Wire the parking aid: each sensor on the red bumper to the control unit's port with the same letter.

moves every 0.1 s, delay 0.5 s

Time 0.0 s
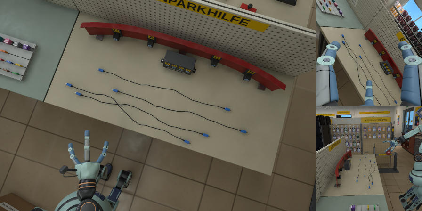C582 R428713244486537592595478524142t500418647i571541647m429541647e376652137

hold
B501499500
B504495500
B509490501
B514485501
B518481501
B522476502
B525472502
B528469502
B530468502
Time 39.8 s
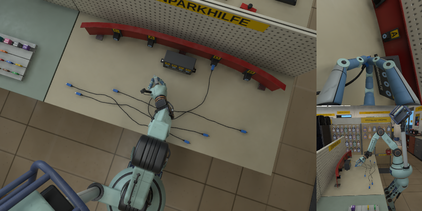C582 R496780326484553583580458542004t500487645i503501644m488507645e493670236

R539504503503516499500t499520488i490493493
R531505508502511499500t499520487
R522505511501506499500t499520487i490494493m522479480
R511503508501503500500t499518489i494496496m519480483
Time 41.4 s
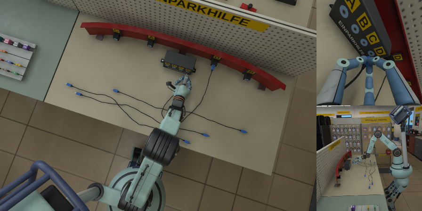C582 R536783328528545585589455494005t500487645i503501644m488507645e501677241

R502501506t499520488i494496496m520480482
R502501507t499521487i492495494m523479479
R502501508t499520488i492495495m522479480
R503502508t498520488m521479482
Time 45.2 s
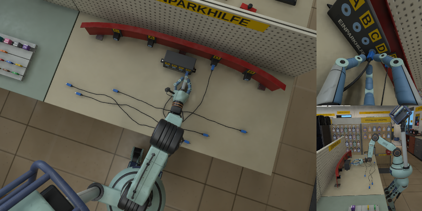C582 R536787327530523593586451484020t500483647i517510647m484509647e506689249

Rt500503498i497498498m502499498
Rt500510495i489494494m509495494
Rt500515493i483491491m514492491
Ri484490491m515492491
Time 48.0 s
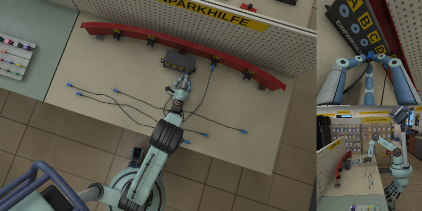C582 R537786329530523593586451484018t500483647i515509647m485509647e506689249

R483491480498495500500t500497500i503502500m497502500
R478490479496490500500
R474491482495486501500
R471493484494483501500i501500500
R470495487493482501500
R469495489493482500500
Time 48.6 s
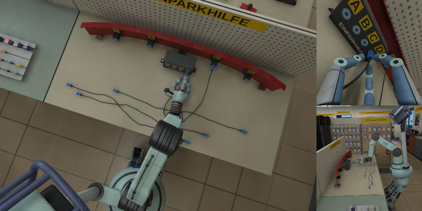C582 R534785325529523593586451485026t500479647i518510647m482510647e505686248

R468496490493482500500
R468497492493482500500
R468497493493483499500
R467498494493482498500
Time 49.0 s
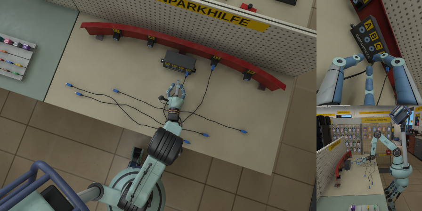C582 R523781317512529595587452504030t500477647i520512647m480512647e504678241

R466499495493482498500
R467499496493482498500
R467499497494483498500
R467500497494483497500
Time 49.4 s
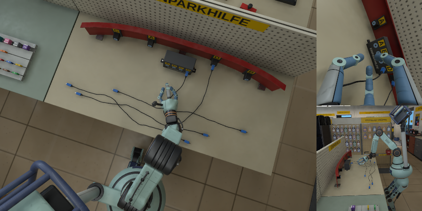C582 R508780313487539591583453531030t500477647i520511647m480512647e502672235

R466501498494482497500
R466501499494482496500
R466501499494483496500
R466502499495483496500
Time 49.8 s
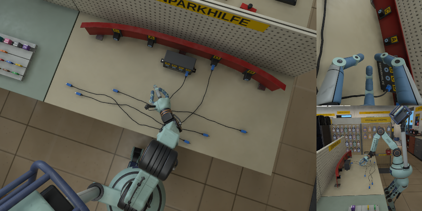C582 R493779310466548581570456556030t500477647i520511647m480512647e498668231

R466503499495482496500
R466504500495482495500
R466505501496483495500
R467508501497483495500
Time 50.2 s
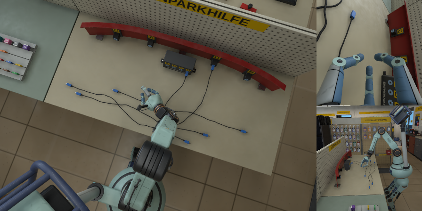C582 R480780309451556568554458573030t500477647i520511647m480512647e494667231

R468511502497483495500
R473513503497485495500
R484509502498491497500
R495503500
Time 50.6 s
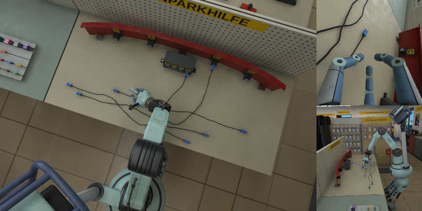C582 R463781308439565546527462588030t500477647i520511647m480512647e489667234

hold
R501500500500500500500
hold
R500500500
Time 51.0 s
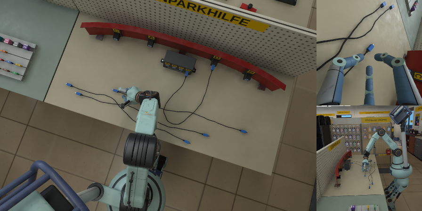C582 R450786308436571528501465594030t500477647i520511647m480512647e484671239

R498500500
R490504504500499500500
R481509508500498500500
R477512509
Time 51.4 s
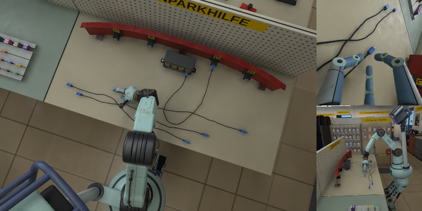C582 R449786308436572526498465594030t500477647i520511647m480512647e484672240

R480513508500499500500
R486512505
R493511503
R497507501
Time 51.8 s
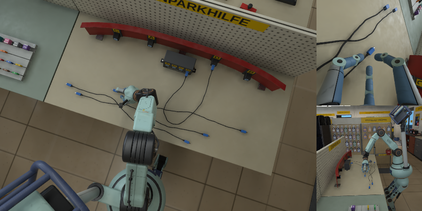C582 R447787309435572525498465594030t500477647i520511647m480512647e483672241

R499505501
Rt500504501i495497500m504497500
Rt500503501
Rt500503501i495497500m504497500
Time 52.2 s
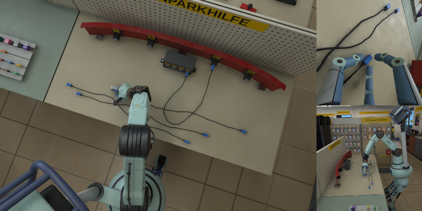C582 R439792312435572524496466594030t500477647i520511647m480512647e479677246

Rt500503501i495497500m503497500
Rt500503501i495497500m503497500
R500502500t500498501i495497500m499499500
Ri495497500
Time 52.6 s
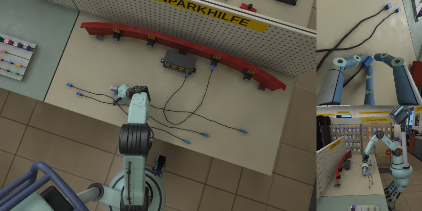C582 R438794312435572524496466594026t500481646i519511647m482512646e479678247

Ri495497500
hold
Rt500504498i493496495m506495497
Rt500505498i492496494m507495496
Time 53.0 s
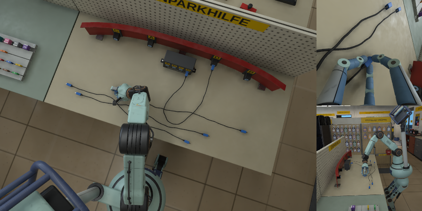C582 R438794312435572524496466594015t500486646i514508647m486510647e479678248

Rm507495497
R501500500
R501497500t500505498i492496496m507495497
R500492500t500506498i493496497m508494496
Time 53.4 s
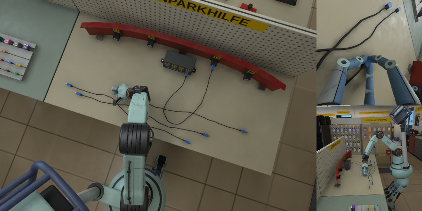C582 R438794312435572524496465594013t500485646i510505648m485510647e479678248

R500488499t500507497m509493495
R500486499t500508496m510492494
R500483500t500509496
R500486500
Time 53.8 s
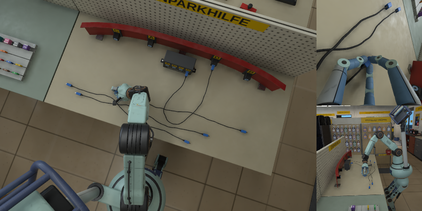C582 R438794312435572524496465594010t500486646i508504646m487509646e479678248

R500493500m510491493
hold
hold
hold
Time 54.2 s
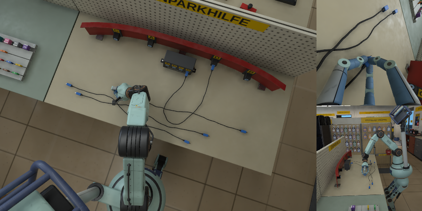C582 R438790312435572524496466594006t500487646i504503644m487509646e479675245

R512494501501507502500t500513493i493495496m514487490
R524489502502514503500t499514491i491494494m516486488
R530489501502517504500
R530493502502518504500t499514492m516485488
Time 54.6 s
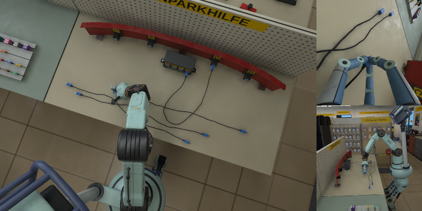C582 R438786312435572524496466594006t500487646i504503644m487509646e479673243

R532496503502519503500t499514492i493494495
R532498503503518503500t499514492i493495495
R532498503503517503500
R531498504503517503500
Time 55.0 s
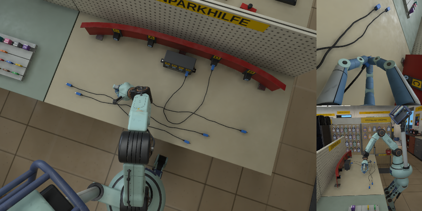C582 R443783313436570532507464593005t500488646i504502644m487509646e481671240

R532499504503518502500
R531500504503518502500t499516491i492494495m517483487
R530499504504518502500t499515492i494495497m516484488
R531499505504518502500t499515492
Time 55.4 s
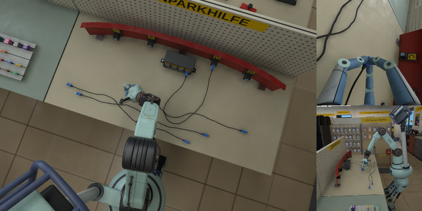C582 R457781315444566550533462586005t500488645i504502644m488508645e485668235

R532500506504518502500t499516491i493495496m517483487
R531501506504518501500t499516491i495496496m516484487
R530501506504518501500t499518490i493495495m518482485
R530501507504518501500t499520488i491494493m521481482
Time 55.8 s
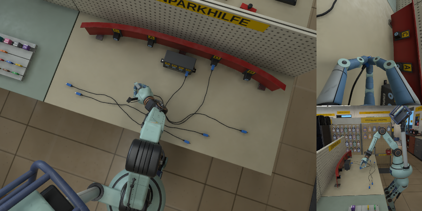C582 R471781317456561566556461573005t500488645i504502644m487508645e488667233

R530502508504518501500t499522486i488492491m523480480
R530502509505518500500t499522486i489493492
R530502510505519500500t499521486i490493493
R529503511504519500500t499520487m523479480
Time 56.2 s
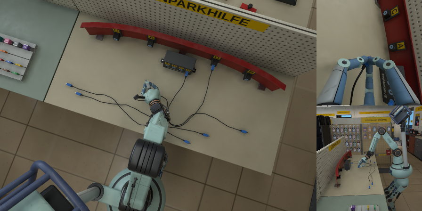C582 R485780319474556579574459553005t500487645i503502645m487508645e490667233

R527503513504518499500t499520488
R526504514504517499500t499520488i491494494
R522504517503513499500t498520487
R516505518502508499500t498520487
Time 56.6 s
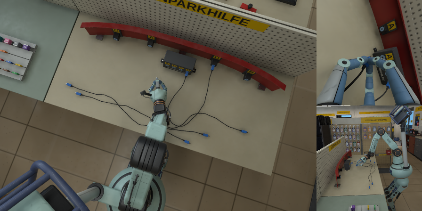C582 R499781323496550586585457530004t500488645i503501644m488508645e491669236

R508503511t498520488i492494495
R503501504t498518489i495496497m520480482
Rt499515492i497498499m516482487
Rt499515492m517482486
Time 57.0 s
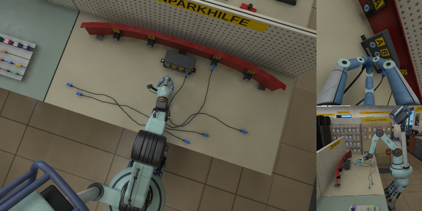C582 R512782328519545587590456504004t500488645i503501644m487508645e491674241

Rt499517490i497497498
R501499506499501501500t499517490
R503499511497502502500t499517490
R504500510t499517490
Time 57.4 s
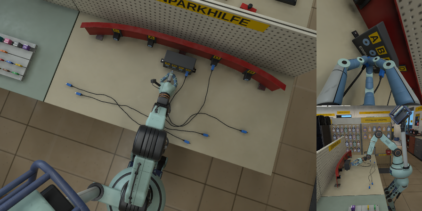C582 R516784333526544586589455496004t500488645i503502644m487508645e491677244

R503500507t499517490
R502500505t498517490
R501500505t498517490
R501500504t498517490
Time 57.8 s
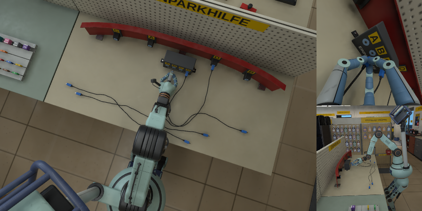C582 R517784334526544586589455496005t500487645i504502645m487508645e491677244

R502500505t498518490m518481485
R502500506t498520488i495496497m520480482
R502501506t498522486i493495495m523479480
R502501506t498521486i492494495m524479479
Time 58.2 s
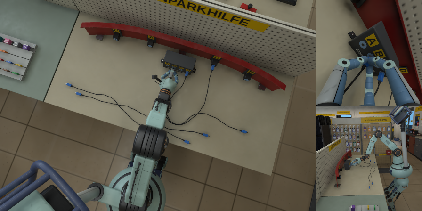C582 R518784337526546585590456496005t500487645i504502645m487508645e491677245

R502501507t498521487i493495495m522479481
Rt498521487i493495496
R502501505t498521487
Rt498521487i494495496
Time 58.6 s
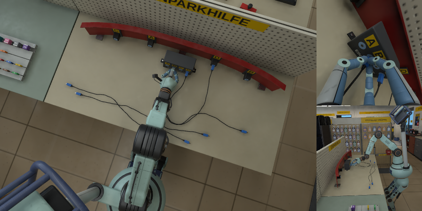C582 R518784338526547584590456496005t500488645i503501644m487507645e492678245

Rt498521487m522479480
R501501503t498521487
R500501502t498521487i495496497
R500501500t499516490i496497497m517483486
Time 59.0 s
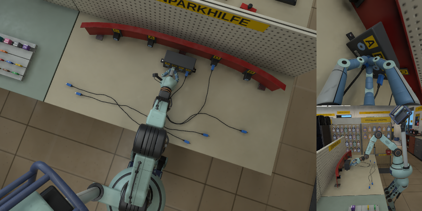C582 R519784339526547585590456496004t500488645i503501644m487507645e492679246

Rt500506497i498499499m506494496
R500500500t500499500i501500500m499500500
Rt500497500i503501500m497501500
Rt500495500i505502500m496502500
Rt500493500i514508501m494503500
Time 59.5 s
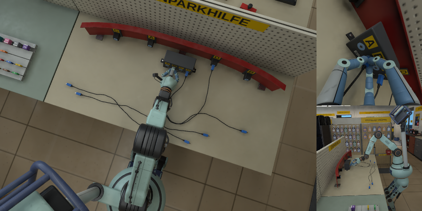C582 R519784340526546585590456496004t500488645i503502644m487508645e492679246

Rt500494501i512508502
Rt500498501m499500501
Rt500500501
Ri502502501
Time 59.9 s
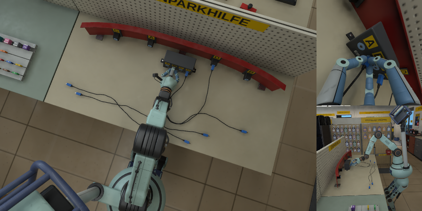C582 R519784339526546585590456496010t500485645i505502644m485509646e492678246

Ri503502501
hold
Rt500499500i503502502
R500500499i503502502
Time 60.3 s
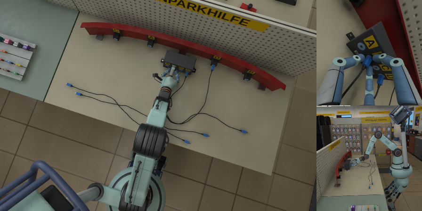C582 R519784339526546585590456496025t500479646i516509646m481511646e492679246

R500496491i504502502
R501493481500501500500t500498500i505503501m498501500
R506491472499505500500i502501500
R513491466498510501500t500499500i500500499
R521492464497515501500
R526494465497517501500
R529496466497518502500
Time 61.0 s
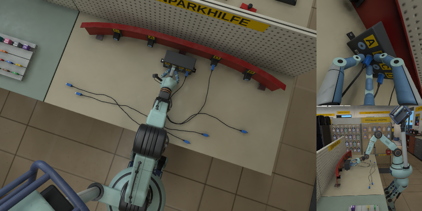C582 R519783338526546585590456496027t500478646i519511647m482511646e492677245

R532497466497519502500
R533497468497519502500
R534498469497519502500
R535499470497519502500
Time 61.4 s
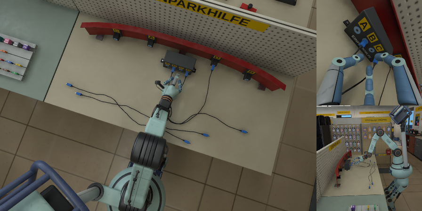C582 R524779324537548579589457485030t500477647i520512647m480512646e491671238

R535499470497519502500
R536500471497519503500
R537500472498518503500
R538500473498518503500
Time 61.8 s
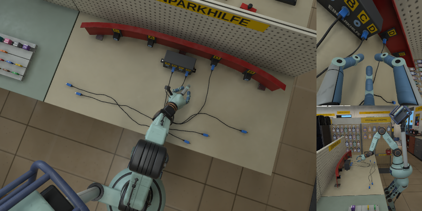C582 R536778311553552567584458466030t500477647i520512646m480512646e491667232

R538501473498519503500
R537502474498519503500
R537503474499518503500
R539503473499519503500
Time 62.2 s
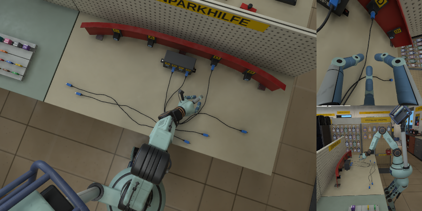C582 R551777297567557548574459446030t500477647i520512646m480512646e493665229

R539503474499518503500
R539504474499518503500
R540505475500519503500
R540507475500519503500
